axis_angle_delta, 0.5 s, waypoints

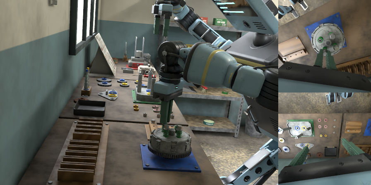R 458 -295 362, 0 0 -100, 0 100 0, 110. L 584 176 124, 0 -2 -100, 73 68 -1, 12. Base. Camera 946 1064 434, -28 -93 -24, -96 27 8

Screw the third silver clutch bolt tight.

right position: 0.0 0.0 0.0
left position: 0.0 0.1 0.0; rotation: 0.01 -0.02 -1.00 64.2; gripper: 0.0
base: 0.0 0.0 0.0
